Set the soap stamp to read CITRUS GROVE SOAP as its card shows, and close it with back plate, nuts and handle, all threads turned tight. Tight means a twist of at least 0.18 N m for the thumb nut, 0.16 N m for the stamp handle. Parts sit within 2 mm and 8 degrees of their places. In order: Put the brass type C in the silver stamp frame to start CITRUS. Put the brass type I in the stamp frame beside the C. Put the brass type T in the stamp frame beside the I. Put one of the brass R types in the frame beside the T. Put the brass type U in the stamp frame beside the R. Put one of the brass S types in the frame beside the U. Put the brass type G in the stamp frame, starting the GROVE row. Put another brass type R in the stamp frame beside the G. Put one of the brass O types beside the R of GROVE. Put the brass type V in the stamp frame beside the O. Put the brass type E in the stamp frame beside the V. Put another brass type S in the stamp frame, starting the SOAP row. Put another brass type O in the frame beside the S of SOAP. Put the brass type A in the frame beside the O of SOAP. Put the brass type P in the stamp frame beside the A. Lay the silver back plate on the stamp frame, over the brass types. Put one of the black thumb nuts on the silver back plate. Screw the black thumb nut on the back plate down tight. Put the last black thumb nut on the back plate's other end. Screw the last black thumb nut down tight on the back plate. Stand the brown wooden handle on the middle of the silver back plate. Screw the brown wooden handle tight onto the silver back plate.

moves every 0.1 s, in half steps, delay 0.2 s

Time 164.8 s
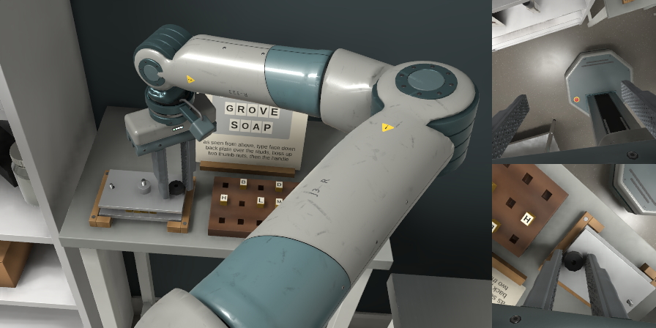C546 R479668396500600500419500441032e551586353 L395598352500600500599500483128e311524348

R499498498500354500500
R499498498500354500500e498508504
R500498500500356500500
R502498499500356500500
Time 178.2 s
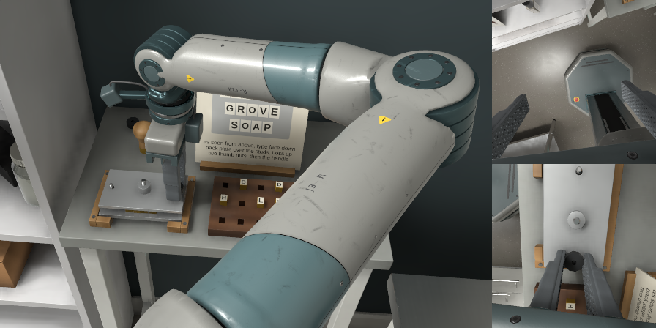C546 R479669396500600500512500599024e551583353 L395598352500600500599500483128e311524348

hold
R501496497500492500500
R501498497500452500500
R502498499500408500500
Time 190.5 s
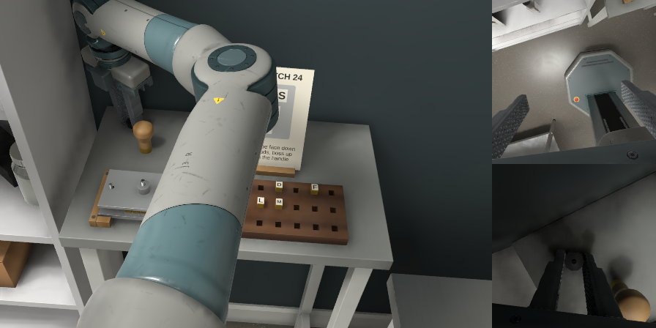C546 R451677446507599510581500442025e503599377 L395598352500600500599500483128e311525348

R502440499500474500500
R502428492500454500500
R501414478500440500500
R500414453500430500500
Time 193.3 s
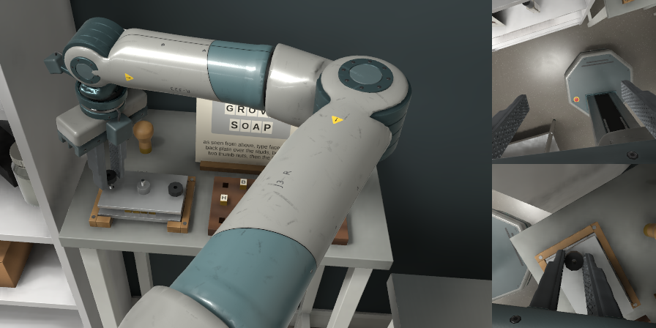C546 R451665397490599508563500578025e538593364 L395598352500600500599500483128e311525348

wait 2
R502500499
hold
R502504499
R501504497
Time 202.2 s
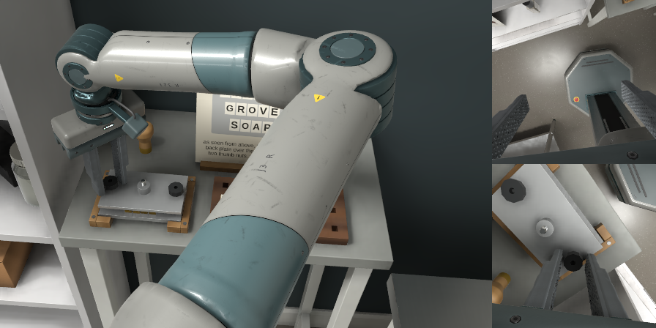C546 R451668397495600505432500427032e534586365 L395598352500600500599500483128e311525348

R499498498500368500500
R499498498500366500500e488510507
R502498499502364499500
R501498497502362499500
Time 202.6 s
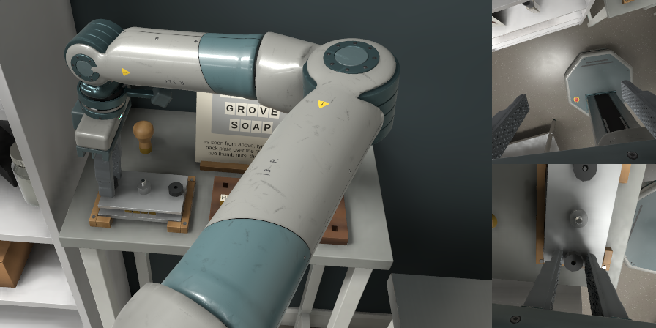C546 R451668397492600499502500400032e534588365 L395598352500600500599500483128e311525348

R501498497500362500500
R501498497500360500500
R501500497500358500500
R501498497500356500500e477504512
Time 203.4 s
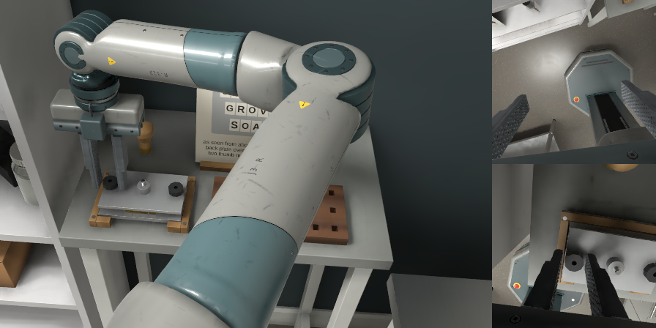C546 R451668397501600492598500518032e528591369 L395598352500600500599500483128e311525348

hold
hold
R501498497500500500500
R501498497500500500468
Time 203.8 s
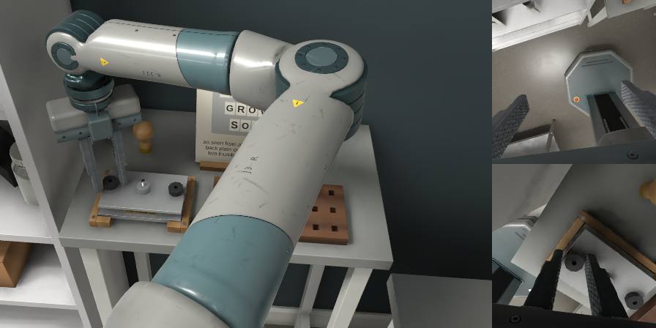C546 R451668397504600493590500544032e527591369 L395598352500600500599500483128e311525348

hold
hold
hold
R501498497500504500500
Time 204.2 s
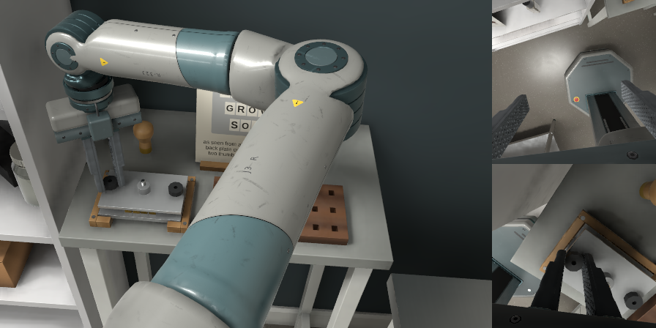C546 R451668397504600493590500544023e527591369 L395598352500600500599500483128e311525348

R501498497500540500500
R501498497500584500500
R501498497500622500500e518498492
R501498497500638500500
R501498497500642500500
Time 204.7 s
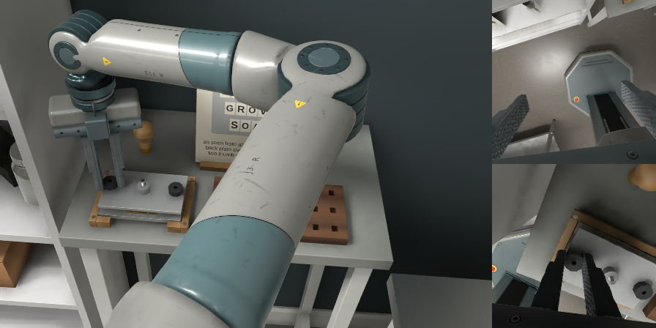C546 R451668397501600492600500508023e528591368 L395598352500600500599500483128e311525348

R501498497501642502500e523492488
R501498497501640502500
R501498497501638502500
R499498498501638502500e517488490
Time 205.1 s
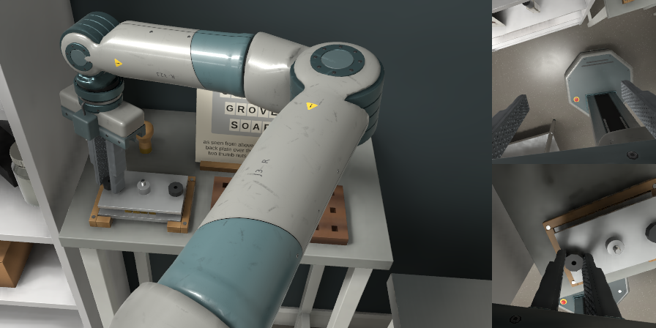C546 R451668397496600494580500440023e531591367 L395598352500600500599500483128e311525348

R500498500501636502500
R500498500501634502500
R500498500501632502500
R500498500501632502500e499486498
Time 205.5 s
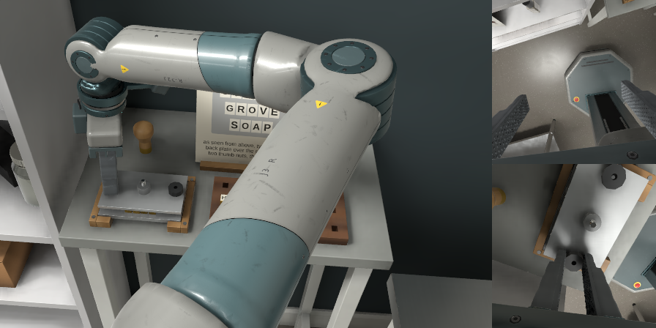C546 R451668397492600500503500400023e534588365 L395598352500600500599500483128e311525348

R500498500501632502500
R500500500501632502500
R502500499500634500500
R501500497500634500500e484488507
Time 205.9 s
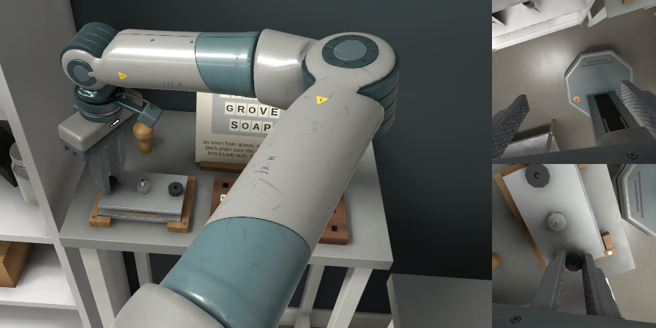C546 R451668397494600504440500420023e534586365 L395598352500600500599500483128e311525348

R501500497500634500500
R501500497500636500500
R501500497500640500500
R501500497500642500500e474490511
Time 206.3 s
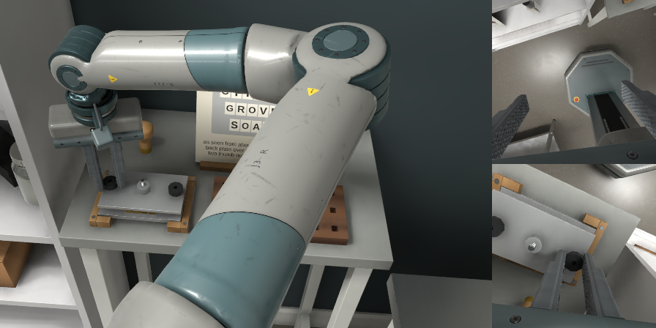C546 R451668397499600507401500486023e532584366 L395598352500600500599500483128e311525348

R501500497500644500500
R501500497500646500500
R501500497500646500500
R501500497500644500500
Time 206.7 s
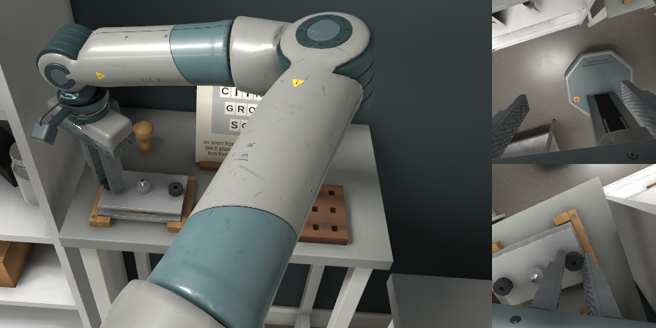C546 R451668397505600506423500563023e528582368 L395598352500600500599500483128e311525348

R501500497500612500500e487498505
R501500497500566500500
hold
R501500497500508500500
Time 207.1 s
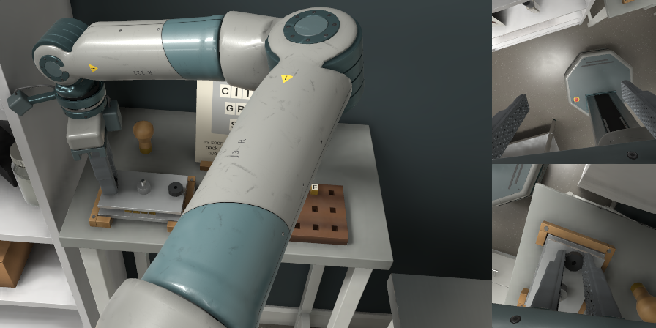C546 R451668397508600501490500600023e524581369 L395598352500600500599500483128e311525348

hold
hold
R501500497500500500510
R501500497500500500509
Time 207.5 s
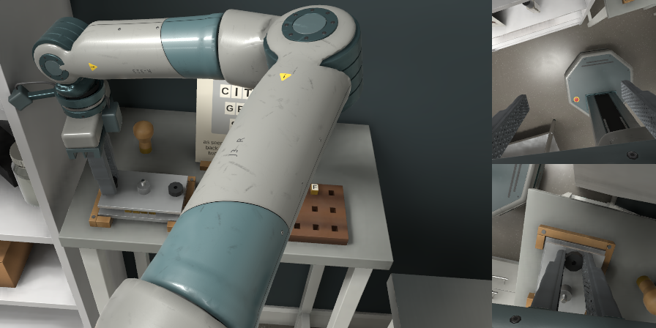C546 R451668397508600500494500600023e524581369 L395598352500600500599500483128e311525348

hold
hold
R502496499500486500500
R502496499500444500500
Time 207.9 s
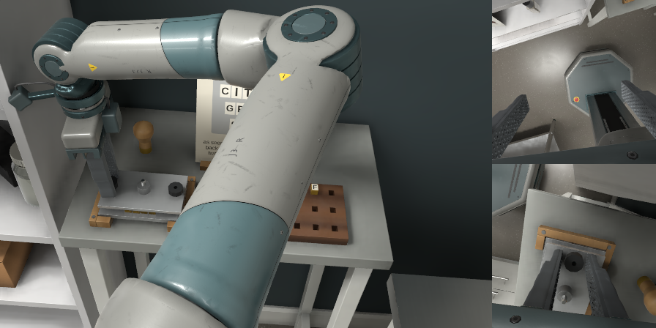C546 R451668397508600500494500600032e524581369 L395598352500600500599500483128e311525348

R501498497500400500500
R501498497500370500500e519506493
R501498497501358502500
R502496499503356501500
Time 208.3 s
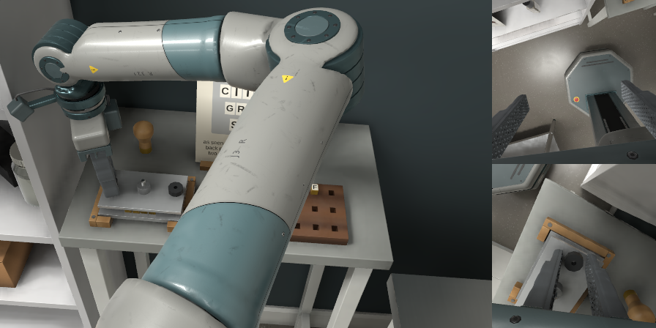C546 R451668397507600503459501591032e525582369 L395598352500600500599500483128e311525348

R501498497503356501500e526508489
R501498497502358499500
R501500497500360500500
R501498497500362500500
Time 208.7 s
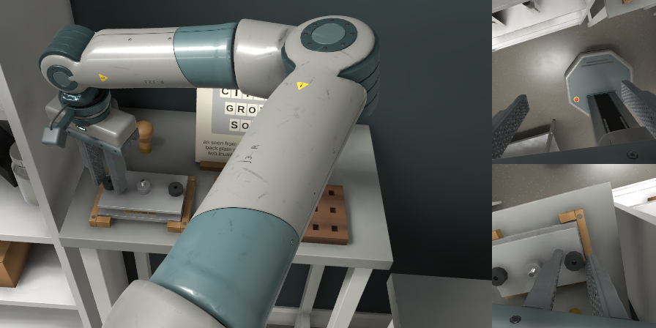C546 R451668397502600508405500531032e529583367 L395598352500600500599500483128e311525348

R502498499500362500500e518510492
R501498497500364500500
R501498497500366500500
R501498497500368500500
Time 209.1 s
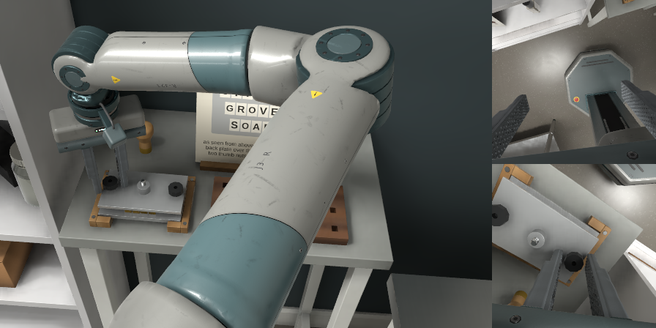C546 R451668397496600507412500452032e533584366 L395598352500600500599500483128e311525348

R501498497500368500500
R501498497502368499500
R501500497500368500500e499514503
R501498497500368500500
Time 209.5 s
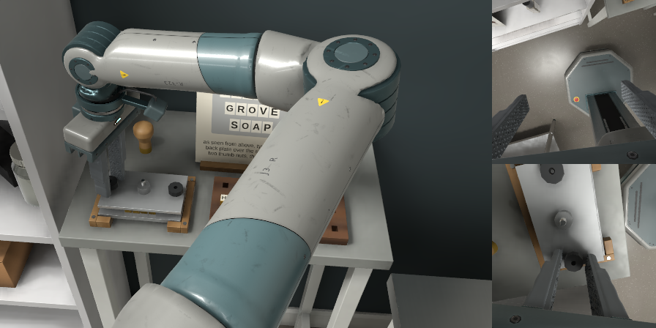C546 R451668397493600502470500404032e535587365 L395598352500600500599500483128e311525348

R502498499500366500500
R499498498500364500500
R499500498500360500500e483512510
R499500498500356500500
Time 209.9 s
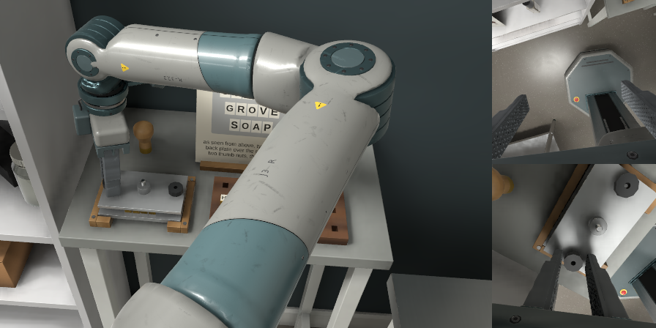C546 R452668397493600496546500411032e534589366 L395598352500600500599500483128e311525348

R501498497500356500500
R501498497500354500500
R502498499500356500500e478502511
R501498497502356499500
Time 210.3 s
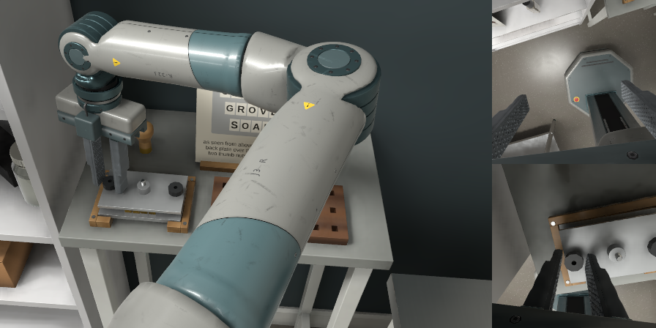C546 R451668397498600492597500474032e530591367 L395598352500600500599500483128e311525348

R501498497502356499500
R501498497502372499500
R502498499500416500500
R502498499500458500500
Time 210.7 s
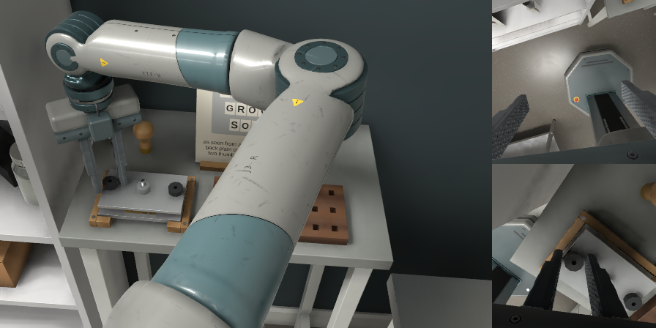C546 R451668397504600494584500555032e527591369 L395598352500600500599500483128e311525348

hold
hold
hold
R501498497500500500468
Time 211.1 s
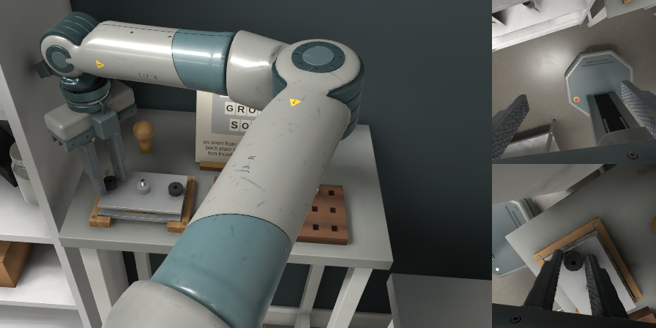C546 R451668397506600495566500575032e526591369 L395598352500600500599500483128e311525348

hold
hold
hold
R501498497500504500500
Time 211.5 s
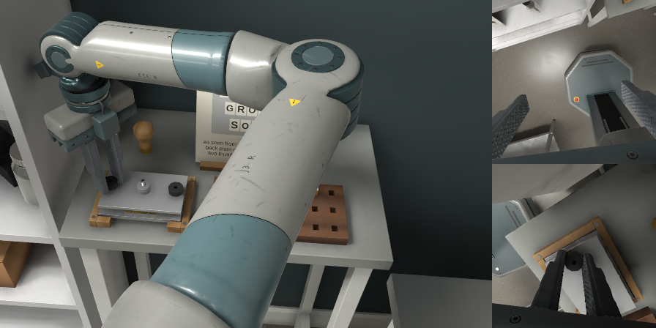C546 R451668397506600495566500575023e526591370 L395598352500600500599500483128e311525348

R501498497500538500500
R501498497500584500500e503496498
R501498497500622500500
R501498497500638500500
R501498497501644502500
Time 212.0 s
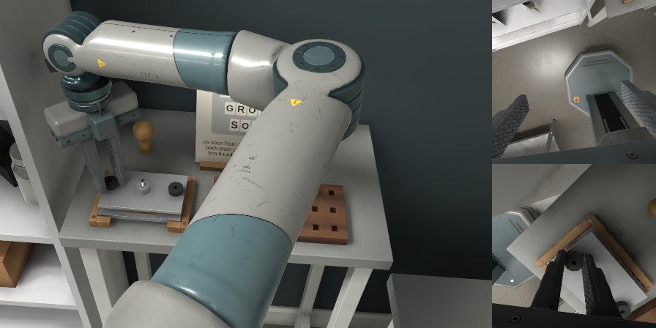C546 R451668397504600493589500546023e527591369 L395598352500600500599500483128e311525348

R501498497501644502500
R501498497500644500500e522496489
R501498497501644502500
R501498497501644502500e517486490
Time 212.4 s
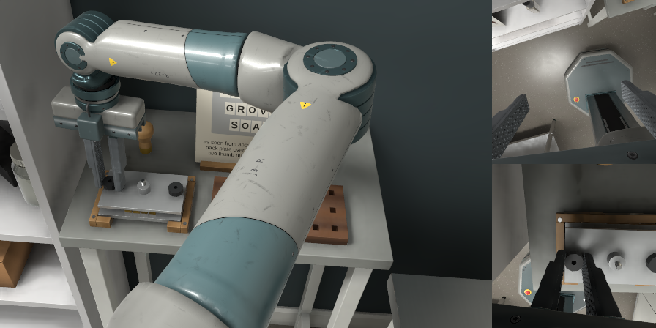C546 R451668397498600493597500474023e529591368 L395598352500600500599500483128e311525348

R501498497501642502500
R499498498501640502500
R499498498501638502500
R499498498501636502500
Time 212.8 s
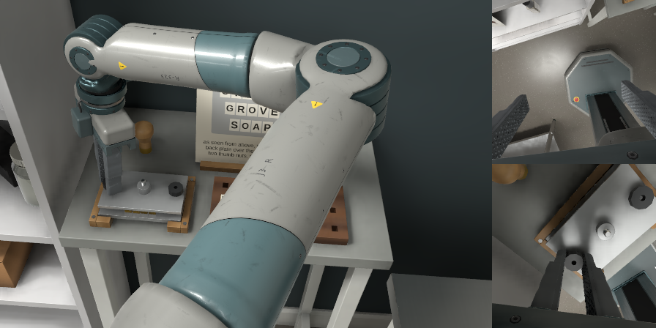C546 R451668397493600496546500411023e533589366 L395598352500600500599500483128e311525348

R499498498501634502500e501484497
R501498497501632502500
R501498497501632502500
R501498497501632502500
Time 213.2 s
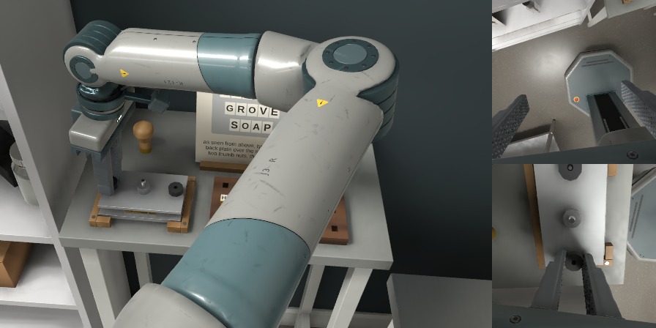C546 R451668397493600502469500405023e534587365 L395598352500600500599500483128e311525348

R502498499500634500500
R502498499500636500500
R502498499500638500500e480490510
R501498497500640500500
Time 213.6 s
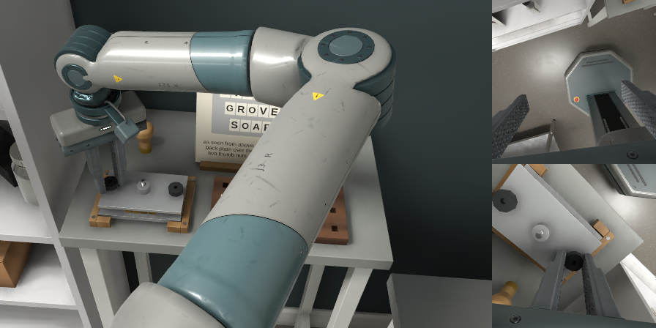C546 R451668397496600507411500454023e533585365 L395598352500600500599500483128e311525348

R501498497500642500500e474486511
R501498497500642500500
R501498497500644500500
R501498497500644500500
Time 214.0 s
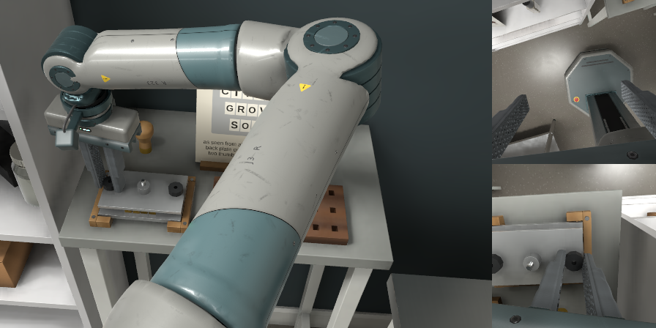C546 R451668397503600507406500533023e529583367 L395598352500600500599500483128e311525348

R501500497500646500500e477492509
R501500497500638500500
R501498497500598500500
R501498497500552500500
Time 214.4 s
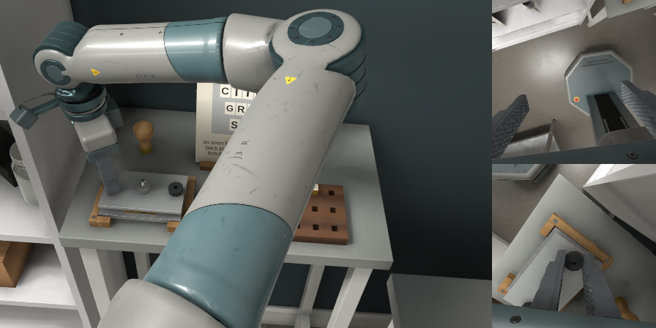C546 R451668397507600503462500592023e526582369 L395598352500600500599500483128e311525348

hold
hold
hold
hold
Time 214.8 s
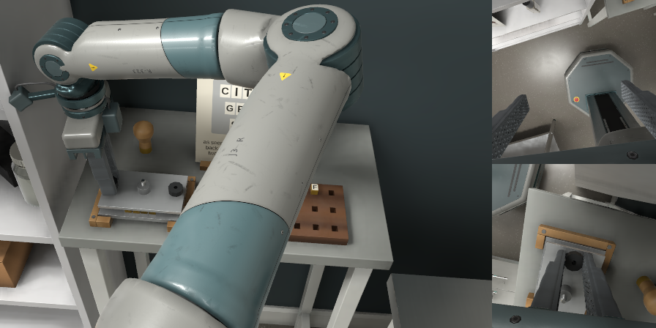C546 R451668397508600500493500600023e524581369 L395598352500600500599500483128e311525348

R501498497500500500510
R501498497500500500509
hold
hold
R502500499500476500500
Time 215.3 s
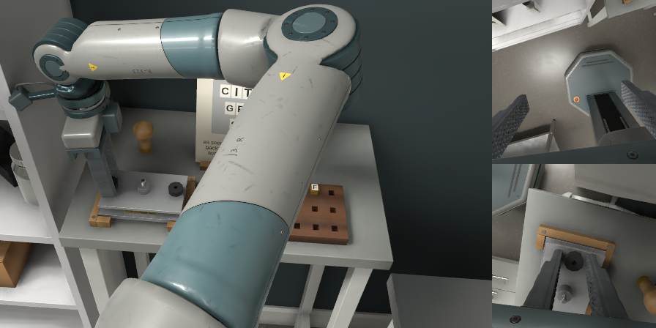C546 R451668397508600500494500600032e524581369 L395598352500600500599500483128e311525348

R502500499500430500500
R501498497500388500500
R501498497500366500500
R501498497501358502500e523508491
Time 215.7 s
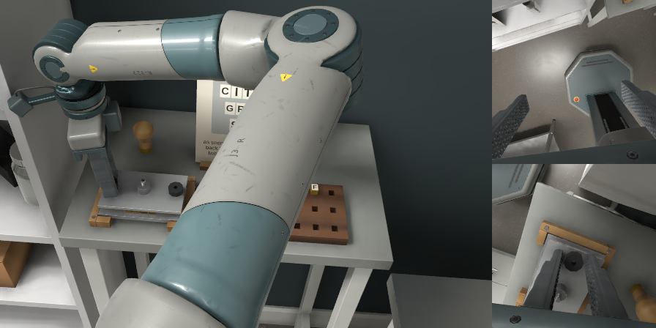C546 R451668397507600503463500593032e525582369 L395598352500600500599500483128e311525348

R499498498503356501500
R501498497503356501500
R501498497502358499500
R501498497500360500500e524512490
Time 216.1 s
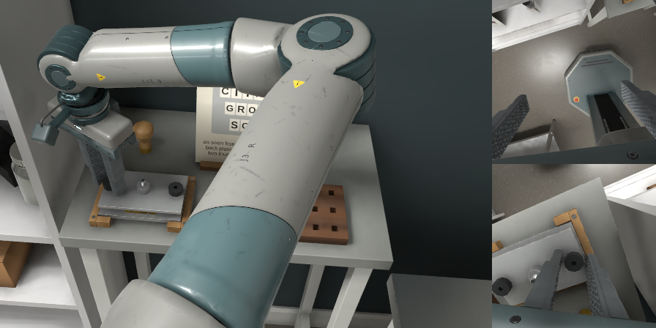C546 R451668397503600507410500545032e528582368 L395598352500600500599500483128e311525348

R502498499500362500500
R502498499500364500500
R501498497500366500500
R501498497500366500500e513514495
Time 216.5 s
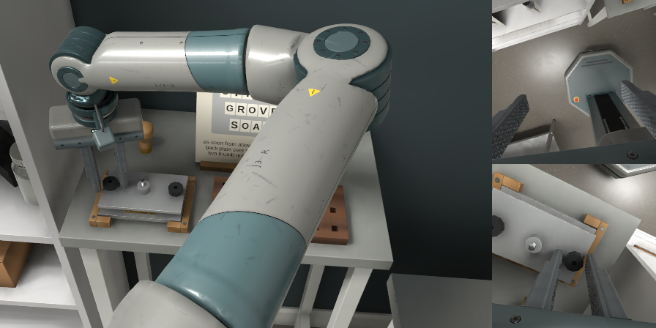C546 R451668397497600507406500465032e532584366 L395598352500600500599500483128e311524348

R501498497500368500500
R501498497502368499500
R499498498502368499500
R499498498500368500500e491510505
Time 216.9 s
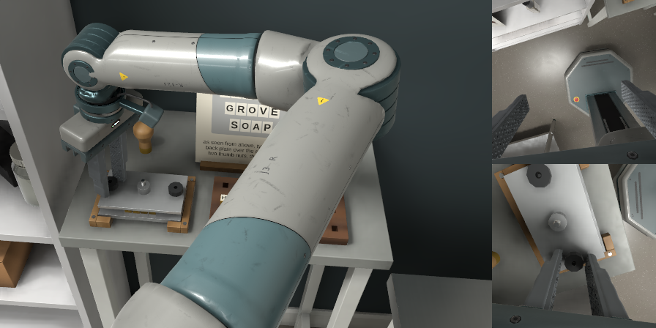C546 R451668397493600503458500409032e534586365 L395598352500600500599500483128e311525348

R499498498500366500500
R502498499500364500500
R501498497500362500500
R501500497500360500500
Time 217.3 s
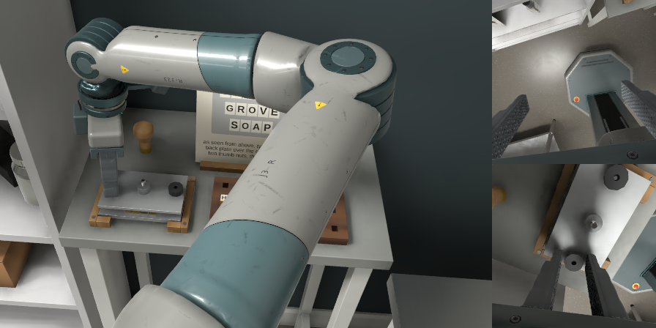C546 R451668397493600497542500409032e533589366 L395598352500600500599500483128e311525348

R501498497500358500500e479510512
R501498497500356500500
R501498497502354499500
R501500497502354499500
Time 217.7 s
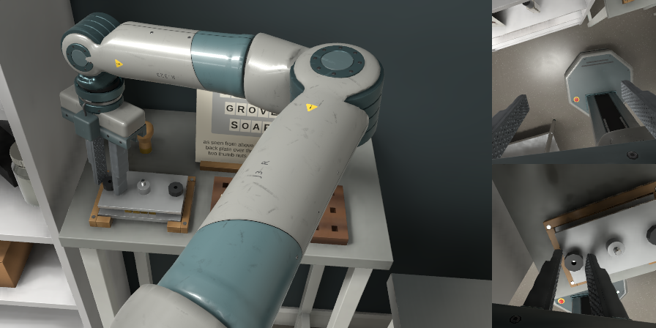C546 R451668397497600493592500460032e531591367 L395598352500600500599500483128e311525348

R501500497502354499500e480504510
R501498497500356500500
R501498497500386500500
R502498499500430500500
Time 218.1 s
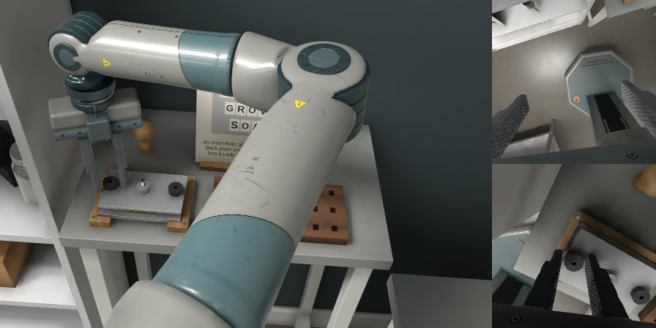C546 R451668397503600493591500542032e528592369 L395598352500600500599500483128e311524348

R502498499
hold
hold
hold
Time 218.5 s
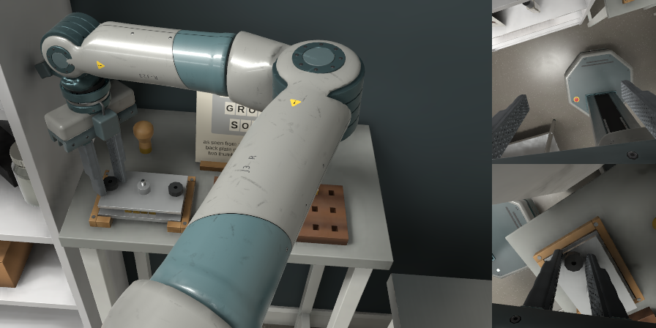C546 R451668397506600495566500575032e526592369 L395598352500600500599500483128e311524348

R501498497500500500468
hold
hold
hold
R501498497500512500500
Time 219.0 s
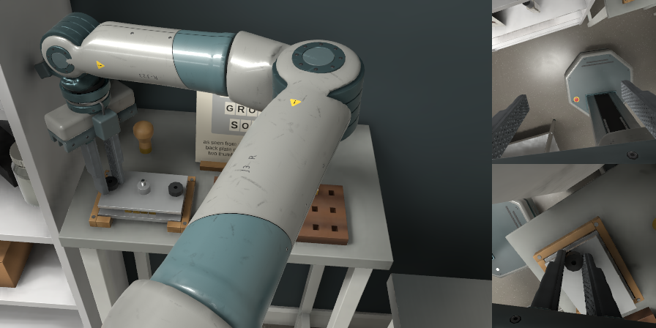C546 R451668397506600495566500575023e526592369 L395598352500600500599500483128e311524348

R501498497500552500500
R501498497500596500500e505496497
R501498497500628500500
R501498497500640500500
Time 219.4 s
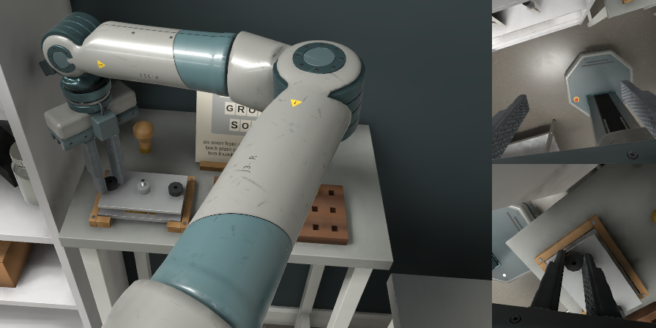C546 R451668397505600494577500564023e526592369 L395598352500600500599500483128e311524348

R501498497500644500500
R501498497500644500500e520496490
R501498497500644500500
R501498497500644500500
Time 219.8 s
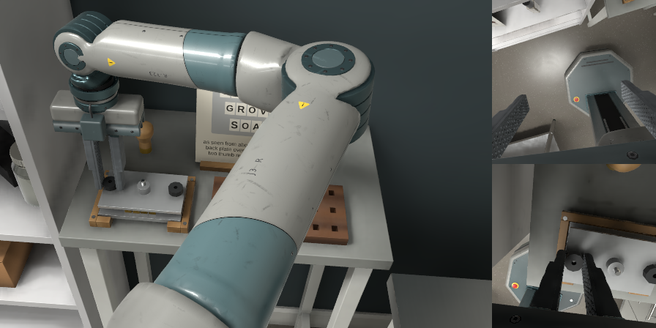C546 R451668397498600493598500478023e530591368 L395598352500600500599500483128e311525348

R501498497500642500500e517488490
R499498498500640500500
R499498498501640502500
R499498498501638502500
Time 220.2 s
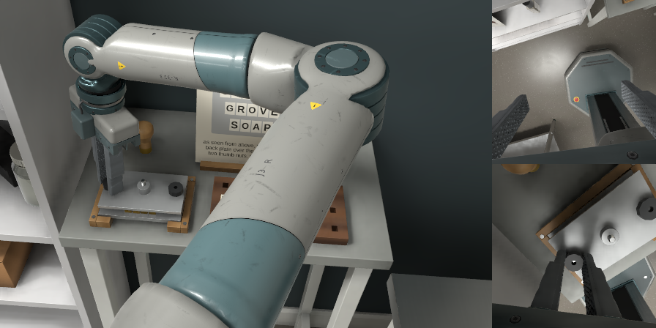C546 R451668397494600496550500413023e533589366 L395598352500600500599500483128e311525348

R499498498501636502500
R499498498501634502500e505488497
R499498498501632502500
R499498498501632502500
